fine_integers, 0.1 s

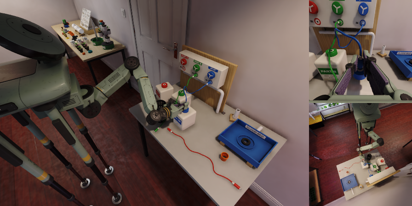R 765 -197 187, 96 17 -21, 18 -98 2, 13. Base. Camera 316 -769 864, 29 68 -67, 89 -45 -7
76534,-19677,18737,-23541,-2410,-19146,1314,0,0,0

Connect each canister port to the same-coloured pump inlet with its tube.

76695,-19594,17534,-23776,-2405,-18843,36,2,-7,-2
